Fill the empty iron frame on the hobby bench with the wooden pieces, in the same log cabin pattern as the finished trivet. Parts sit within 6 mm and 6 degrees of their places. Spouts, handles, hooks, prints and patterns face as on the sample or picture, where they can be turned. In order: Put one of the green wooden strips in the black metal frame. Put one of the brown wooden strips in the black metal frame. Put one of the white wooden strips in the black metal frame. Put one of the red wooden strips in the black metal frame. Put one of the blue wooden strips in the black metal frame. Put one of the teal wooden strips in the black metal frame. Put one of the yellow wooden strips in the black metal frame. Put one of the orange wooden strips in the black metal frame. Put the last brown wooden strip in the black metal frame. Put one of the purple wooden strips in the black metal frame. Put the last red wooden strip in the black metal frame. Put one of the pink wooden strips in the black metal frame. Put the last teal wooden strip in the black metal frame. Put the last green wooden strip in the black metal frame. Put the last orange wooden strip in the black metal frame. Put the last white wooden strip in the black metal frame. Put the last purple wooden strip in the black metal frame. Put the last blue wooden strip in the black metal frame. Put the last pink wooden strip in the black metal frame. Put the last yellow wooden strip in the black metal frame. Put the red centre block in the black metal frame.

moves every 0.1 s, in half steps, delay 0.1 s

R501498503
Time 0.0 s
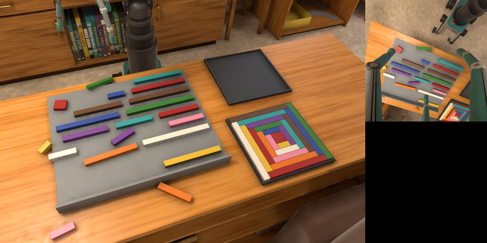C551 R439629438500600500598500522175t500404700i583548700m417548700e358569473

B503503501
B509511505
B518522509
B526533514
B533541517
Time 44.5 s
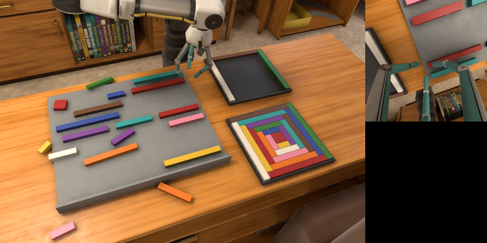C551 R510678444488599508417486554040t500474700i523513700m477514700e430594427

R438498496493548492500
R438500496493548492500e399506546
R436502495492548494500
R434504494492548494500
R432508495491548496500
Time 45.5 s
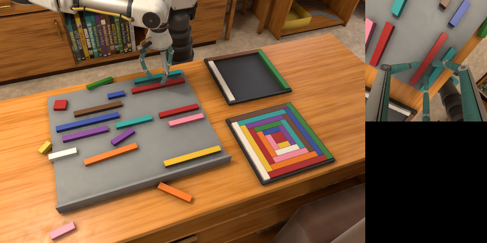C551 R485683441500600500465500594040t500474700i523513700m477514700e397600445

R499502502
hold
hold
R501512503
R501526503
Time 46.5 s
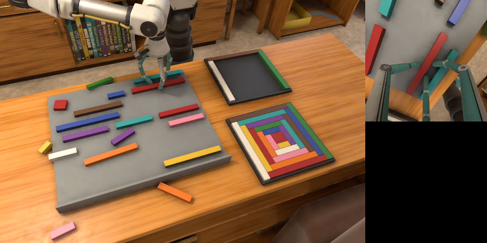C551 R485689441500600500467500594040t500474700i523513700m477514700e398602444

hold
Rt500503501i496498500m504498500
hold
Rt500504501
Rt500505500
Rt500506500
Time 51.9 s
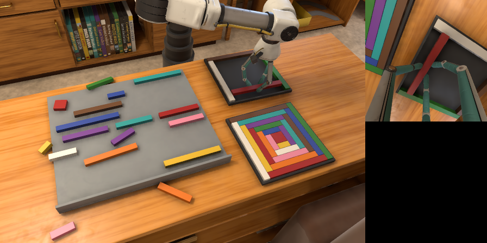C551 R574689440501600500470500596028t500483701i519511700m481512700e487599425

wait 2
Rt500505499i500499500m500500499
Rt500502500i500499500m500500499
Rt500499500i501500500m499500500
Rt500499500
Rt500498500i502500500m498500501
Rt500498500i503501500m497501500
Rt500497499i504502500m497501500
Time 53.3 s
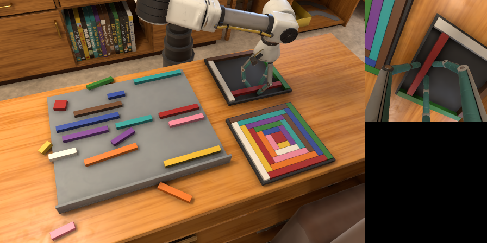C551 R574689440501600500471500596035t500476700i521512700m479512700e488599425

R500494509482500496500
R499492511471500491500t500501500
R499492513463500490500
R499492513459498488500
R499494511461498489500
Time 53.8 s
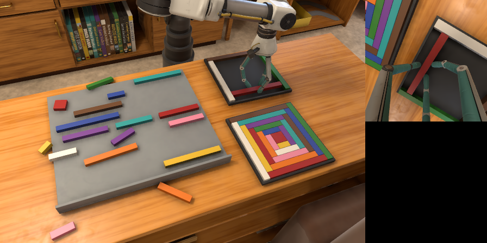C551 R574688440507598480471521593034t500477700i520512700m480512700e489592426

R503496499473500492500
R507498485
R509498476494500499500
R509498476
R507498481
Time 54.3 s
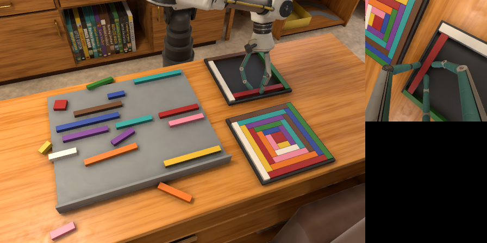C551 R576688436510594468472534590034t500477700i520512700m480512700e491589428

R506498487e498500499
Re500500500
hold
hold
Ri500499499m500499499
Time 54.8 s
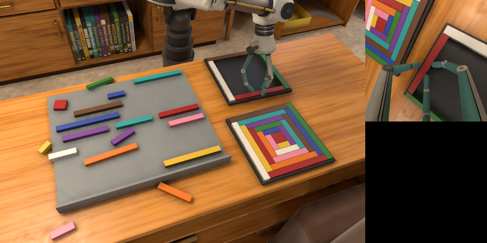C551 R576688434510594468471534590034t500477700i520512700m480512700e491588428

Rt500499499m499499499
R500498504t500498499i502500499m498500499
R498494508t500498500m498500500
R492474507
R481452502502500501500
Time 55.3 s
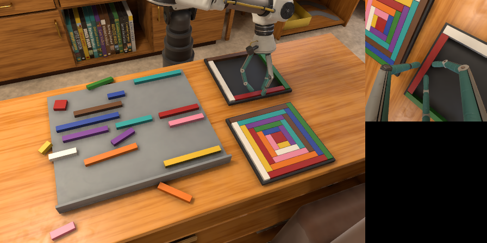C551 R575686435510594468471534590037t500475700i522512699m478512699e491588428

R447444491504500502500i500500501
R409450478505500503500
R380466469507500503500e369482479
R366478465508500502500e357490485
R362488465507500503500e348494491
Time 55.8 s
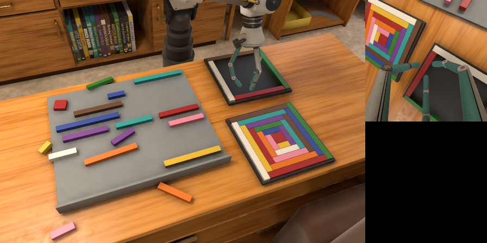C551 R558678430509595471471530591037t500475700i522512700m478512699e470583425

R362492465509500504500e346504499
R364494466509500504500e346510508
R363498467509498504500e347518517
R362500465509498504500e351522528
R362498465509498504500e353526538
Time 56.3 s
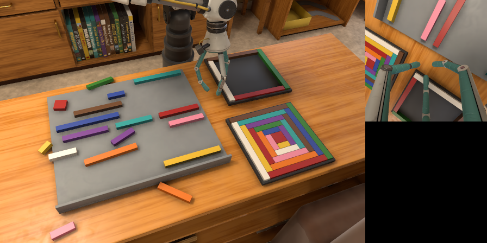C551 R525678422508597478470523592037t500475700i522512700m478512699e438584427

R364496466511500505500e353524547
R364498466511500505500
R363498463511500505500
R363498463509500504500
R362496465509500504500
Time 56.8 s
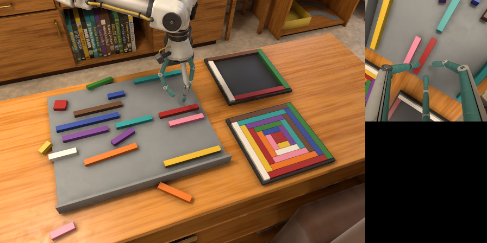C551 R499678415506599485469516594037t500475700i522512700m478512699e408591438

R362498465509498504500e395534575
R362498465508498506500e407532576
R364498466509498504500e417532574
R364496466509500504500
R362498465509500504500
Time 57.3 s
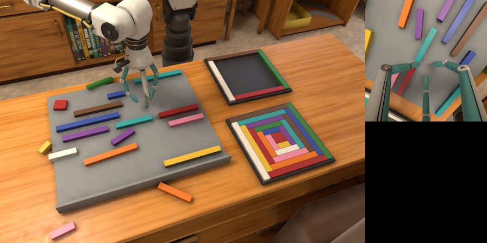C551 R467678407503600493468508594037t500475700i522512700m478512699e389598454

R363498463508500506500
R362500465508500506500
R364504466506500505500
R366512467507500503500
R391524474
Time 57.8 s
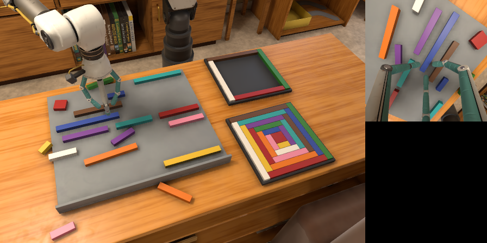C551 R441679400501600498467502594037t500475700i522512700m478512699e379605467

R421536481503500503500
R459530490501498503500
hold
hold
R501498503
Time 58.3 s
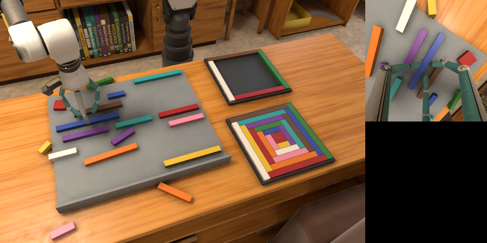C551 R430684398500600500466500594037t500475700i522512700m478512699e377607469

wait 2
R502510501500502500500
R503524499
R503528499
R502522501
R501512503
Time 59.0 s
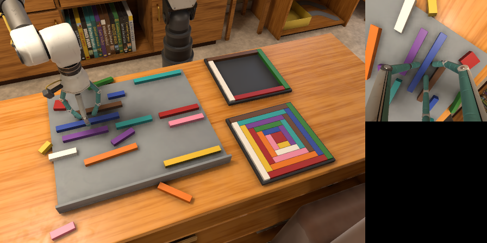C551 R430688397500600500467500594037t500475700i522512700m478512699e377607469

hold
hold
hold
hold
Rt500503501i497499500m503499500
hold
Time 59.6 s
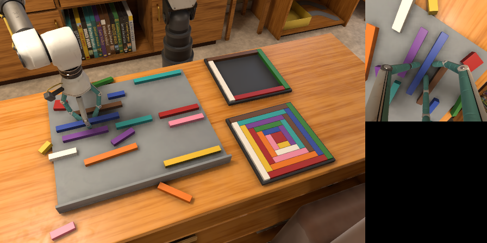C551 R430689397500600500467500594036t500476700i521512700m479512699e377607469

Rt500504501
R501496503t500505500
Rt500506499
Rt500507499
Rt500507499i500499500m500499501
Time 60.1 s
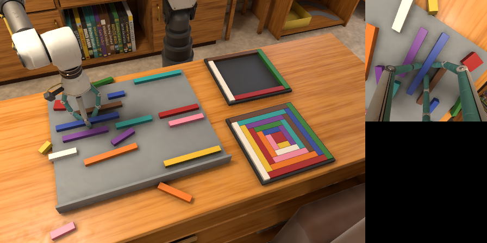C551 R430689397500600500467500594029t500483701i519513700m481513699e377607469

Rt500508498i500497499m500497500
Rt500509497i500495498m500495500
Rt500509497i500494498m500494499
Ri500493499m500493499
Ri500492500m501492499
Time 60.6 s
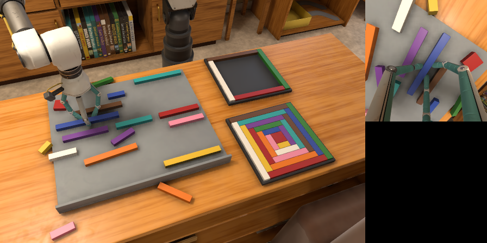C551 R430689397500600500467500594028t500484700i519512699m481512700e377607469

hold
hold
R505472504500498500500
R515448509500494500500
R549436523500486500500e505484489
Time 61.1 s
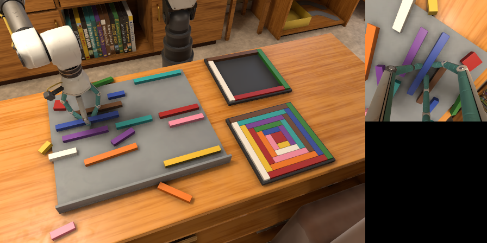C551 R431686397500600500466500594028t500483700i520511700m481512700e377607469

R584442539500478500500e513478477
R612458549500472500500e522476466
R624472555500468500500e528474458
R627484559500468500500e536474451
R627490559501466498500e540472446
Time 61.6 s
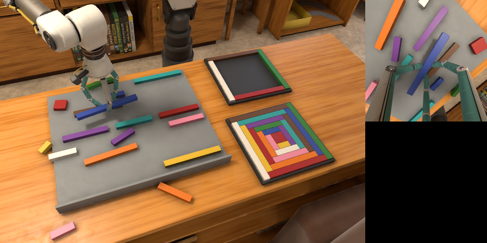C551 R452678406500600500449500586028t500483700i520511700m481512700e382602462

R629494560501464498500
R627498559501464498500
R629498560503462499500
R629498560503462499500e574472431
R629498560501460498500e582472432
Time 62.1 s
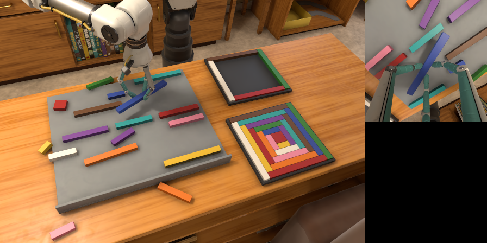C551 R481678419500600501426499567028t500483700i520511700m481512700e396595447

R627498559501460498500e590470434
R626498561501460498500
R627498559501460498500
R629498560501460498500
R629498560501460498500e622486446
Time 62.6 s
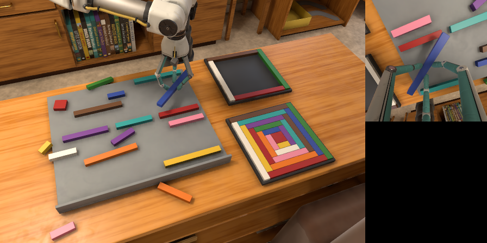C551 R505678430500600501411500546028t500483700i520511700m481512700e418589433

R629498560503460499500e626488452
R627498559503460499500e629488460
R627498559501460498500
R629498560501460498500
R630498558501462498500
